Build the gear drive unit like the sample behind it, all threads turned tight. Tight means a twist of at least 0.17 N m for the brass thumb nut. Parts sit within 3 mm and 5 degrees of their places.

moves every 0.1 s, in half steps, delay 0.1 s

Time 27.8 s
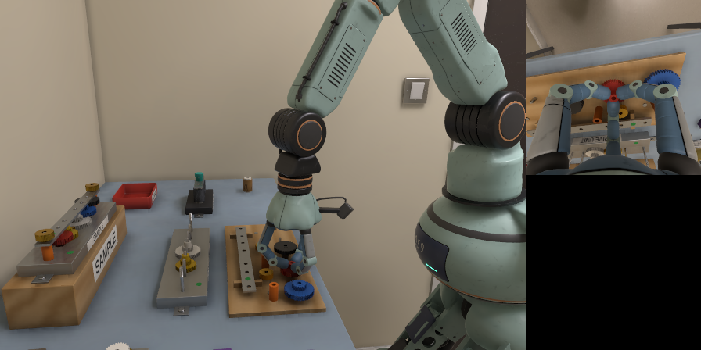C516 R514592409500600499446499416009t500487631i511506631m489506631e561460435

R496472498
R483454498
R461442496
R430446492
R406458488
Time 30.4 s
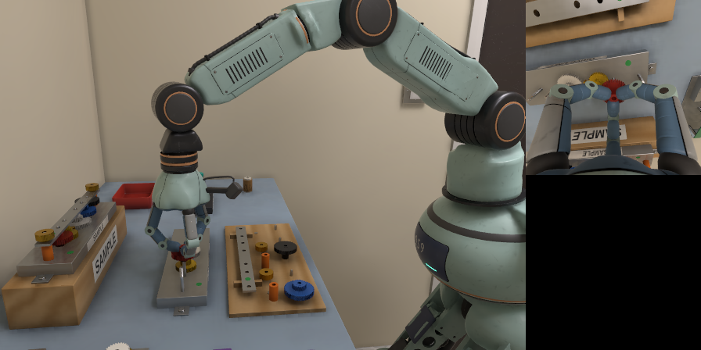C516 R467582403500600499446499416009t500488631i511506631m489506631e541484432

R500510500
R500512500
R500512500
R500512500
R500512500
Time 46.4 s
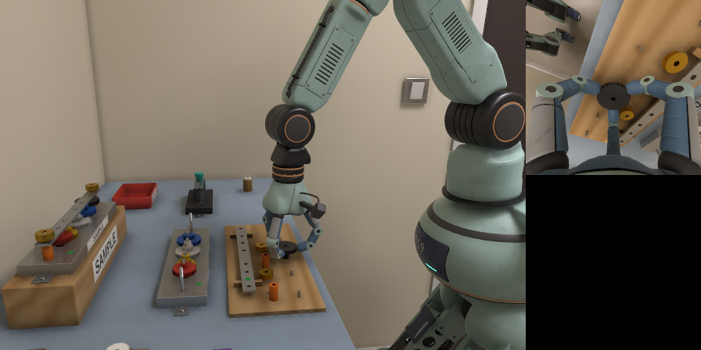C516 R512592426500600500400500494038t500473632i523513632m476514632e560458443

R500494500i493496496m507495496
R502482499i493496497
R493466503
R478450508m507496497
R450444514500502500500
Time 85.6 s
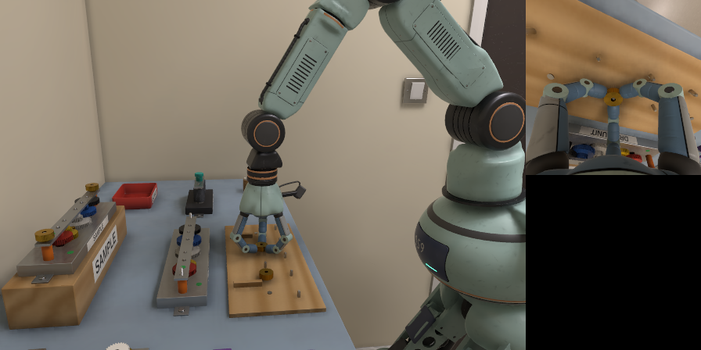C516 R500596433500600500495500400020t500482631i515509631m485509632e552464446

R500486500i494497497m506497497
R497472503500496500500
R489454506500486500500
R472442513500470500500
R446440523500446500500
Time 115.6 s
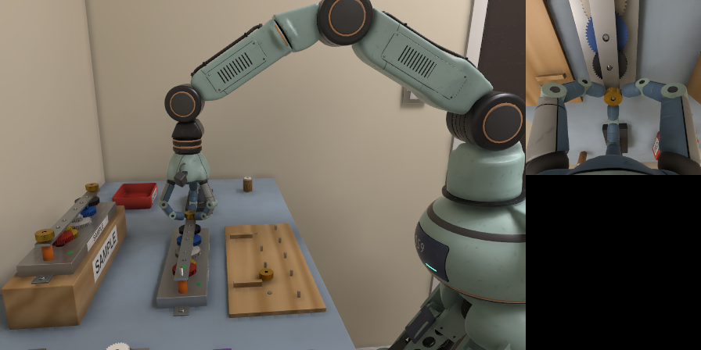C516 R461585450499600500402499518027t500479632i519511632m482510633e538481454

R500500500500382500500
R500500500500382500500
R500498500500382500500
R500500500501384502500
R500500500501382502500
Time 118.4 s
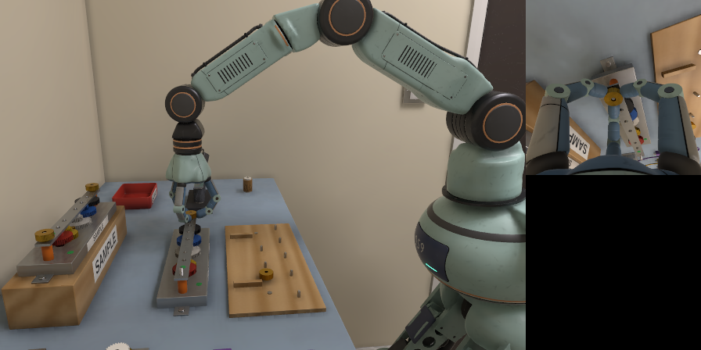C516 R461585450500600500558500419021t500481633i516509633m485510634e538481454

R500500500499610498500t500505496i493496494m507495494
R500500500499610498500t500507496i491496494m509494494
R501500502500614500500
R501498502500612500500m508494495
R500498500500612500500
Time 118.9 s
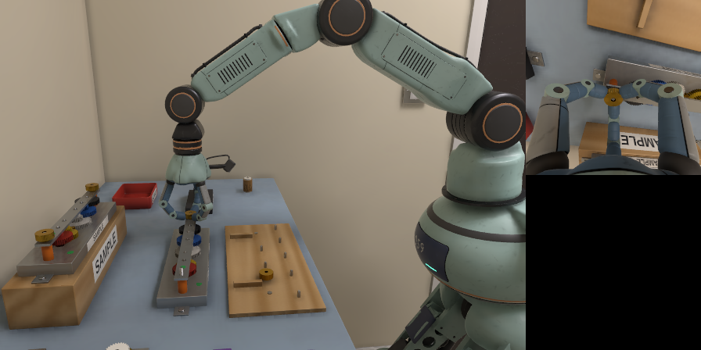C516 R461585450500600500459500409019t500483632i515509631m486509632e538482454

R500498500499612498500
R500498500499614498500
R500498500500612500500
R502498499500612500500
R502498499500612500500
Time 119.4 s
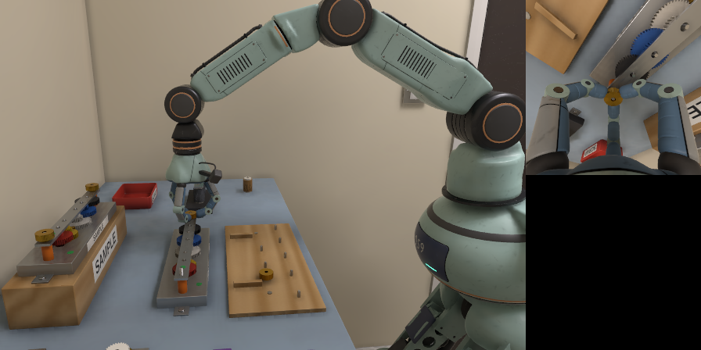C516 R461585450500600500401500490019t500483632i515509631m486509632e538482454

R500498500500614500500
R500498500500612500500
R500498500500604500500
R500498500500566500500
R500498500498524501500
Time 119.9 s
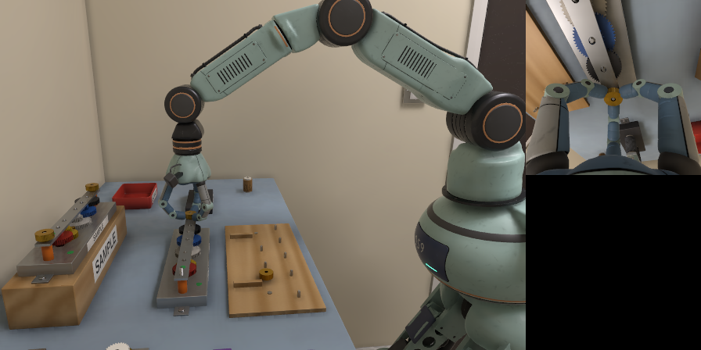C516 R461585450500600500432500573019t500483632i515509631m486509632e538482454

hold
R500498500500500500500
hold
Rt500507495i490495494m510492492
R500498500500506500500t500512492i484492489m515489487
R500498500500516500500t500514491i482490487m518488485
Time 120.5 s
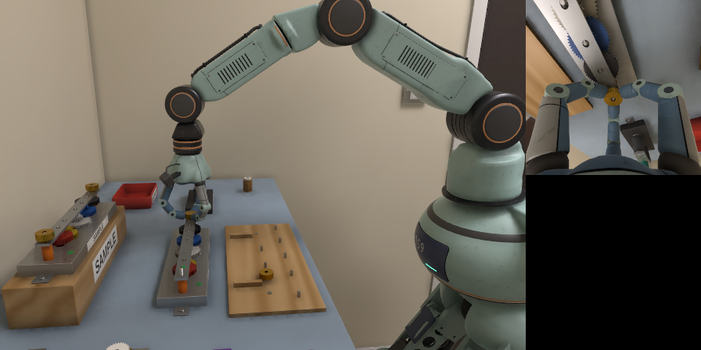C516 R461585450500600500435500576018t500483632i515508631m486508632e538482454

R500498500500536500500
R502498499500556500500i483491487
R500498500500576500500
R500498500500590500500
R500498500500598500500t500510494i486494491m513490490
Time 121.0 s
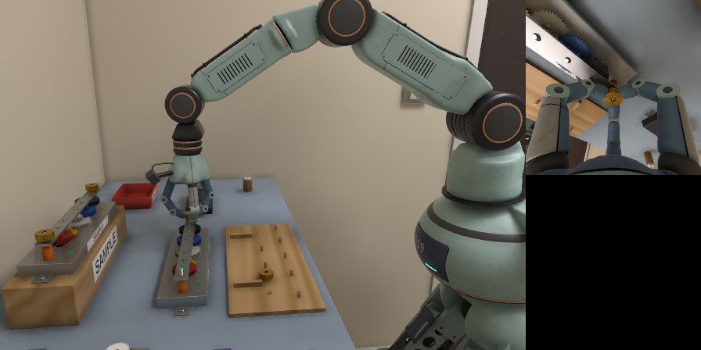C516 R461585450500600500485500599017t500483632i515508631m487509632e538482454

R500498500500592500500t500509494i487495492m511490491
R500498500500572500500t500511493i485494490m513489489
R500498500500544500500t500512492i483493488m515487487
R500498500500520500500t500514490i481493486m516486485
hold
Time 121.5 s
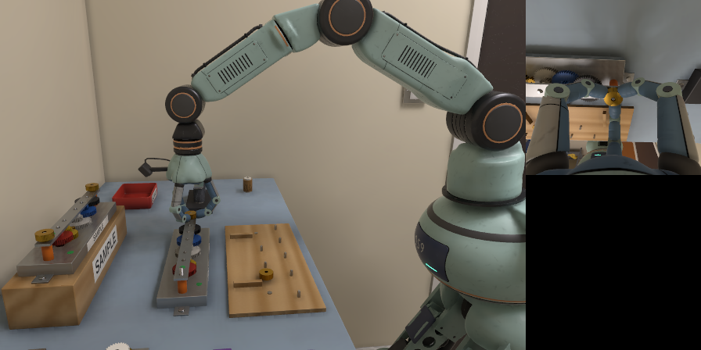C516 R461585450500600500539500592018t500483632i516506631m487510632e538482454

R500498500500502500500i480494486
Rm515484485
R500498500500502500500
R500498500500506500500
R500498500500514500500
R500498500500524500500i480496487m514483485
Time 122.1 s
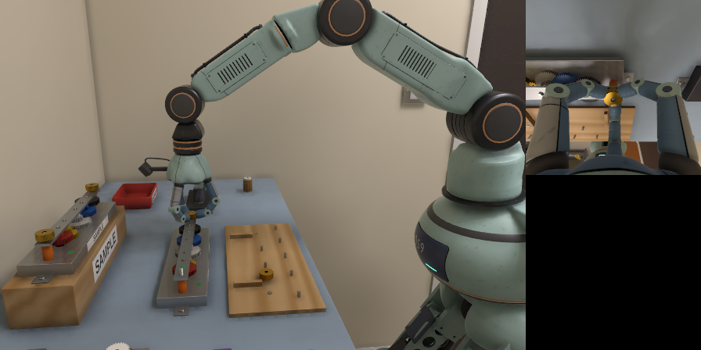C516 R461585450500600500545500589017t500483632i515506631m487511632e538482454

R500498500500532500500
R502498499500534500500
R499498498500532500500
R500498500500520500500
hold
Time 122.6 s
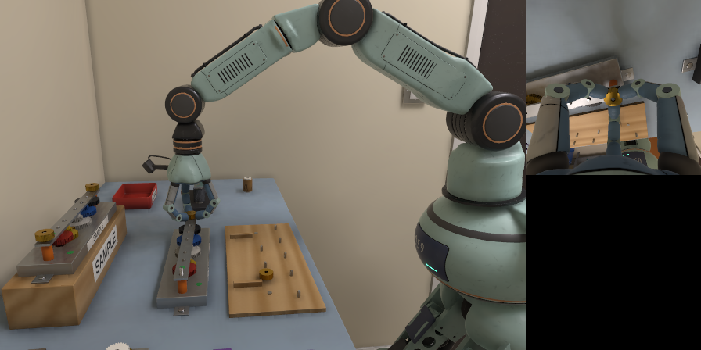C516 R461585450500600499565501576017t500483632i514508631m487509632e538482454

hold
hold
Rm514483486
hold
R500496500
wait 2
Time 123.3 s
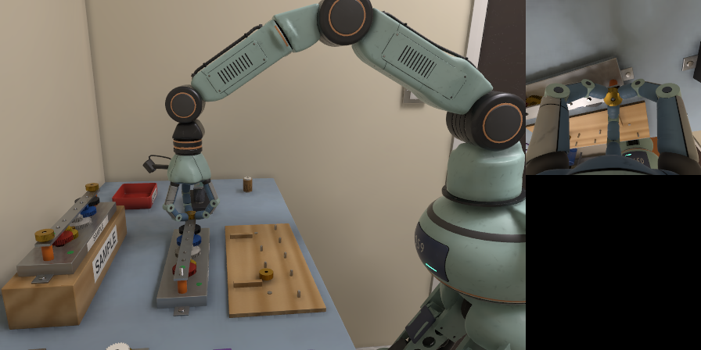C516 R461585450500600500565500576017t500483632i515507631m486508632e538482454

Rt500510493i486495490m512488489
Rt500504498i494498497m505496497
Rt500499500i500501500m500501500
Rt500497500i502502500m498501500
Rt500495500i503503500m496501500
Rt500495500i504503500m494502499
Rt500497500
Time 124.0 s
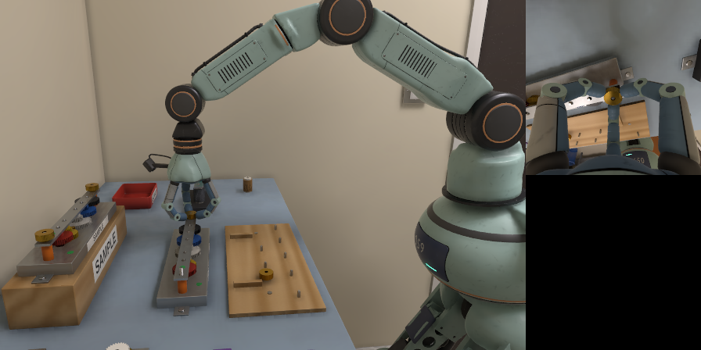C516 R461585450500600500565501576027t500478632i519510632m482510632e538481454

Rm498501500
R500498500
R500492500
R500482500501498502500
R503464497498488510500
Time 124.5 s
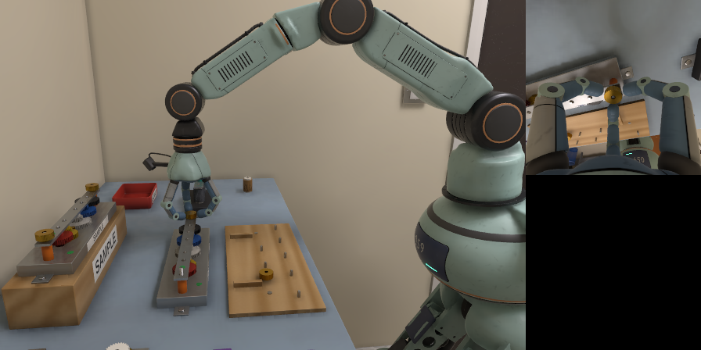C516 R461582450498600500564501577031t500476632i521511632m480511632e539480454

R508448494498474520500
R520438484501448527500
R535438470504426530500
R545448456511414532500
R553464447515412532500
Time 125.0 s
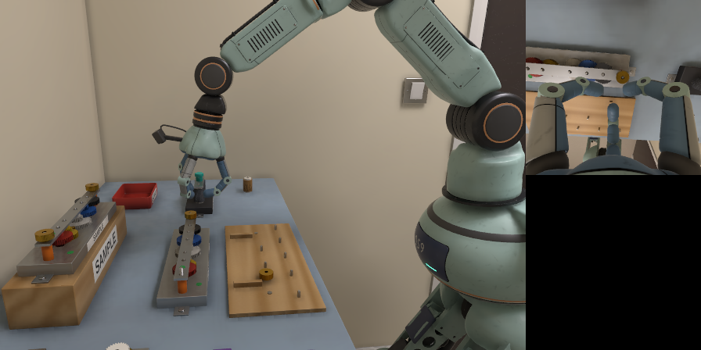C516 R469567442473596495507508599031t500476632i521511632m480511632e556460453

R558480441523412528500
R559492440526412526500
R561502438529412520500
R559508440533416515500
R556516439535414508500
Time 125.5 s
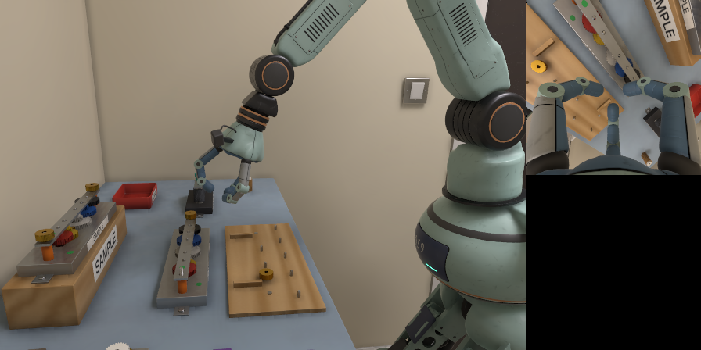C516 R483566427460591491439481577031t500476632i521511632m480511632e570450448

R556524439537414501500
R552530440535416495500
R550536441534414488500
R544544449532414482500
R540552455529412479500
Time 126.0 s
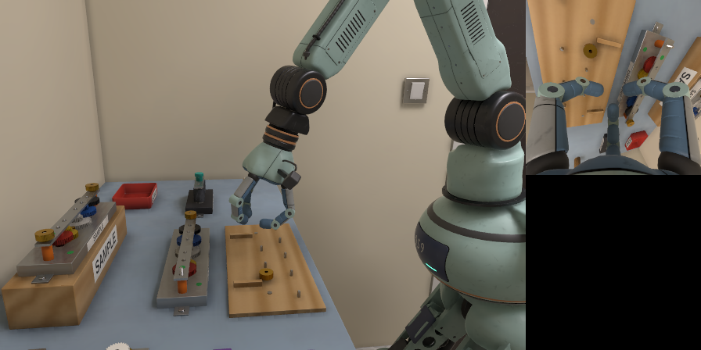C516 R499576411475597494404474491031t500476632i521511632m480511632e569452441

R528556465524412476500
R517550476520418474500
R507538489513438474500
R502524496507460477500
R500512500503480485500
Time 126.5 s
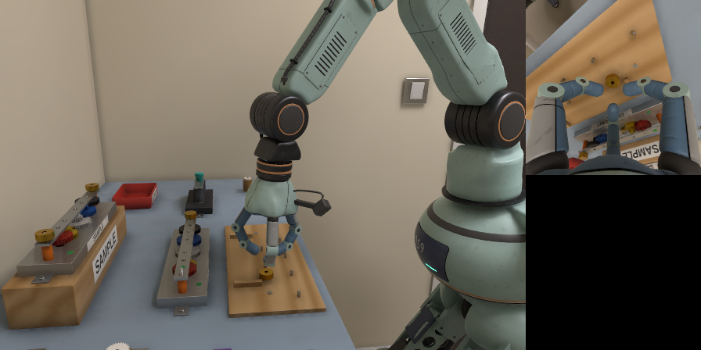C516 R503586406498600499421498439031t500476632i521511632m480511632e558462435

R500504500
hold
hold
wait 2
R498502501
hold
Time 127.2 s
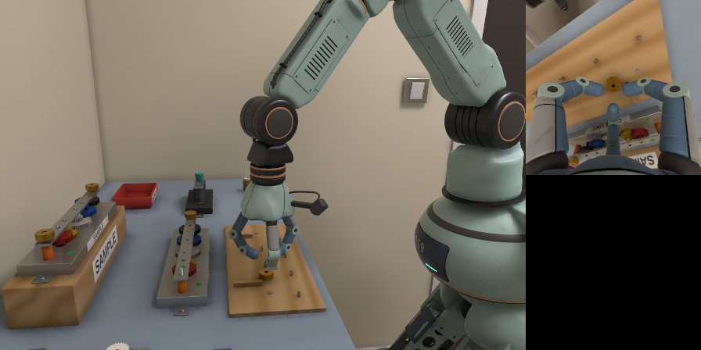C516 R503587406500600500423500436031t500476632i521511632m480511632e557463434

hold
hold
R500510500
R500520500
R500532500
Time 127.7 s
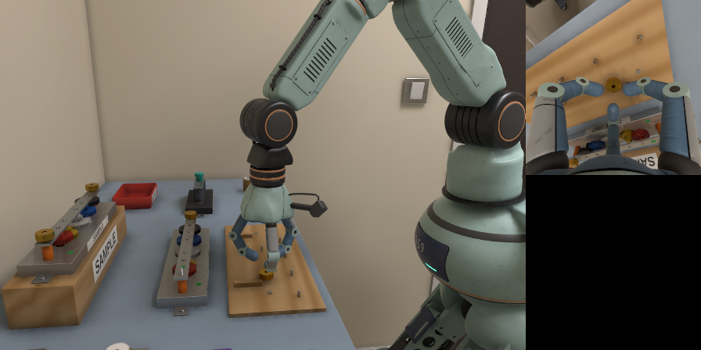C516 R503589406500600499423500436031t500476632i521511632m480511632e556464434

R500536500
R500528500
R500518500
R500508500
hold
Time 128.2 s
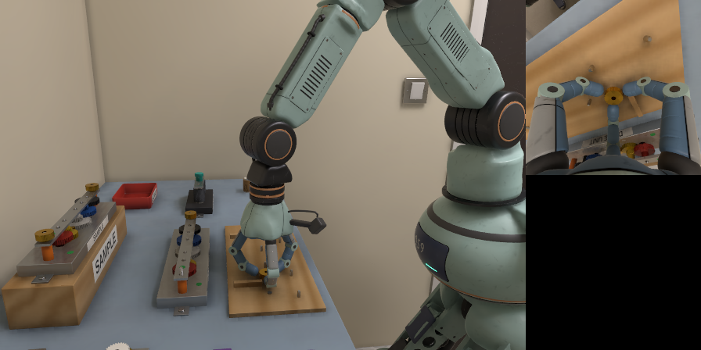C516 R502596406500600500423500437031t500476632i521511632m480511632e553467433

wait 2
Rt500506500i496498500m504498500
hold
Ri496498500m504498500
Rt500503500i496498500m504498500
Rt500498500i500501500m504498500
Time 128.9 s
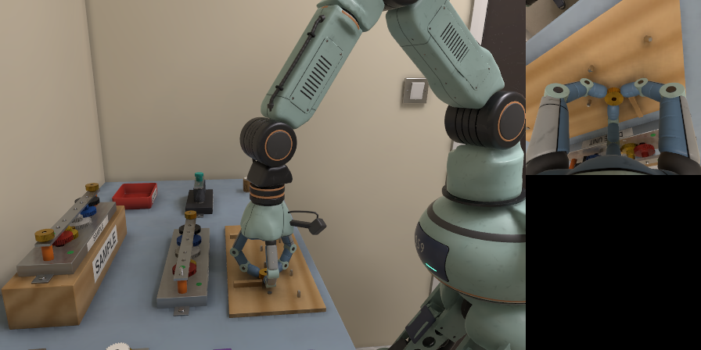C516 R503596406500600500423500436022t500482632i517509632m483509632e553467433

Rt500499499i498499499m501499499
Rt500502498i496498497m504498497
Rt500504498i493496496m505497496
R500496500
R500492500t500504499m506497497
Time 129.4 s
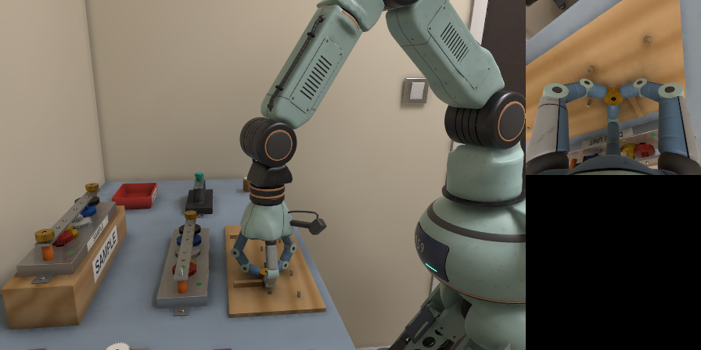C516 R503595406500600500423500436020t500482631i516509632m485508632e553467433

R499484498500494500500i494497497
R496474498500482500500t500504498m506498497
R485466494500460500500
R473466489500434500500
R462470482500418500500i493496496
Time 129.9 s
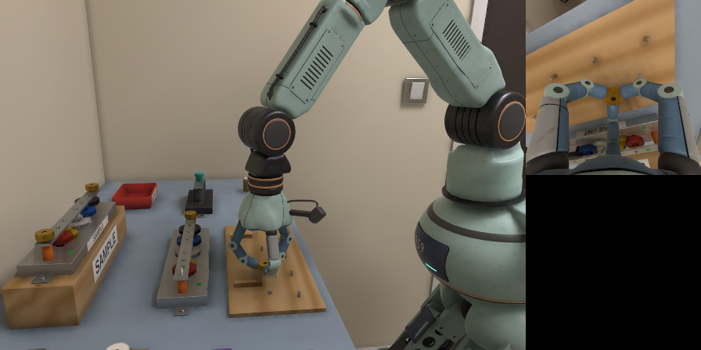C516 R500589406500600499438500421019t500482632i516509632m485508632e555465433

R457472481500408500500
R457476481501408502500
R454478481501406502500
R454480481500408500500
R454482481500408500500
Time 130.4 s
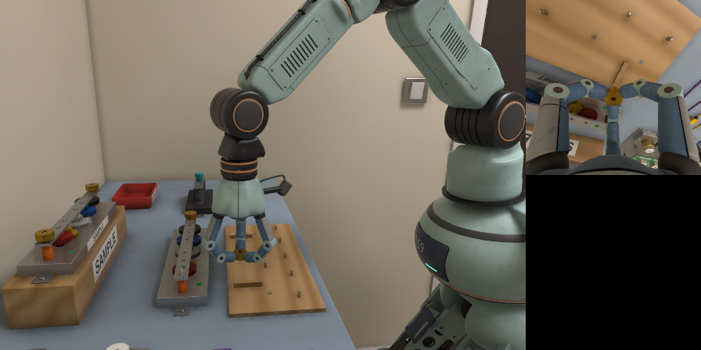C516 R489582400500600500519500402019t500482632i516509632m485508632e551470431

R452484479498406501500
R452486479498406501500
R452486479501406502500
R452488479501408502500
R454494481498408501500
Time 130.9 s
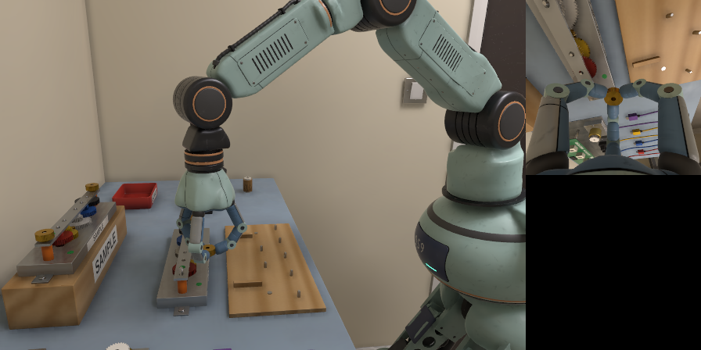C516 R476578395500600500588500452019t500482632i516509632m485508632e546479428

R461500483498410501500
R473506489498424501500
R485508494500448500500
R493510498501474502500
R499508498500490503500
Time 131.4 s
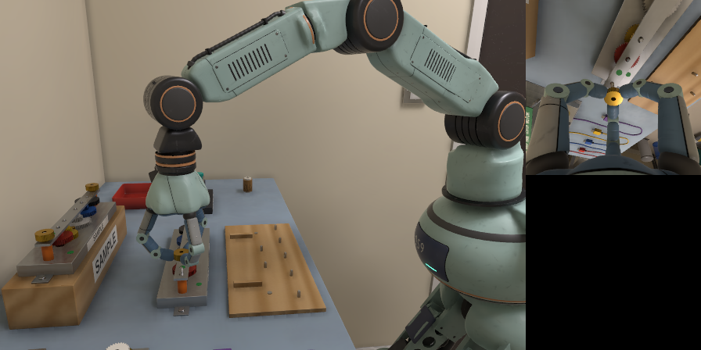C516 R468579391500600500599500517019t500482632i516509632m485508632e542486426

R500508500
hold
R500500500
hold
hold
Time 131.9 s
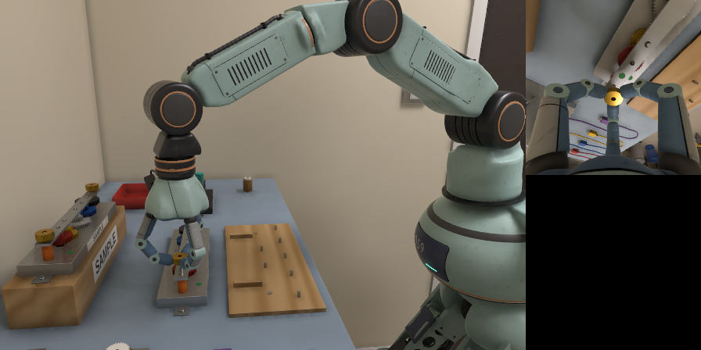C516 R468580391500600500598500518019t500482632i516509632m485508632e542486426

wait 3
R502502499
R502504499
R500508500
R500510500t500505497i493497497
R500510500
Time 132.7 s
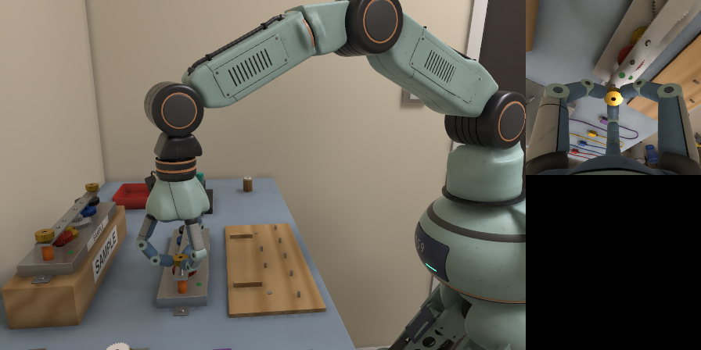C516 R468582391500600500598500518019t500482632i516509632m485508632e541487426

R500508500
R500508500
R500508500
R500508500
R500506500
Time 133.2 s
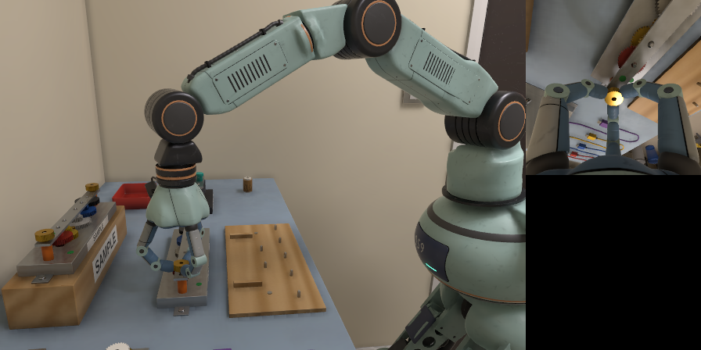C516 R468584391500600500598500518019t500483631i516509633m485508632e541488426

hold
hold
R500500500500514500500
R500500500500532500500
R500500500500566500500
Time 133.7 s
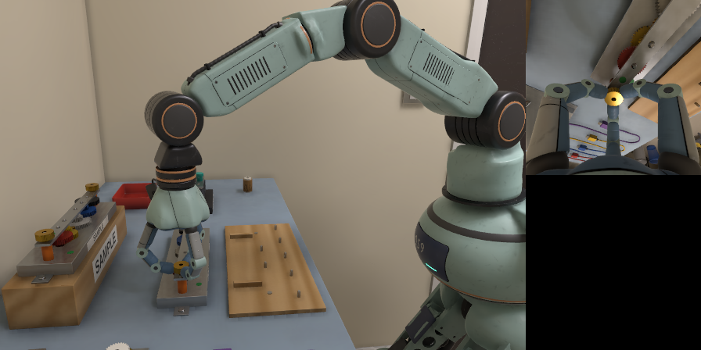C516 R468584391500600500600500506019t500483631i516509632m485508632e541488426

R500500500499598498500
R500502500499614498500
R499502498500614500500
R499500498500618500500
R500500500500616500500
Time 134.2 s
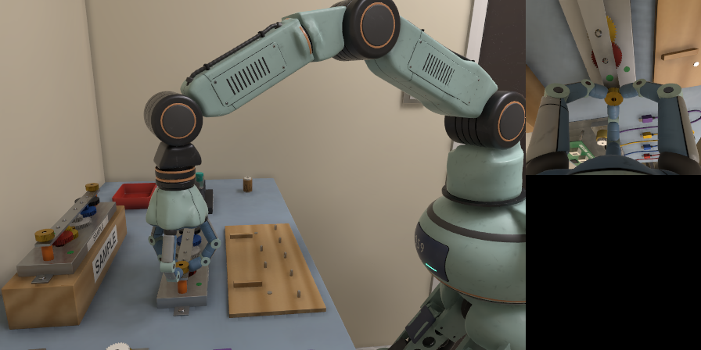C516 R468584391500600500567500426019t500483631i516509632m485508632e541488426

R500500500500616500500
R499500498500618500500
R500500500499616498500
R498502501499618498500
R498502501500618500500
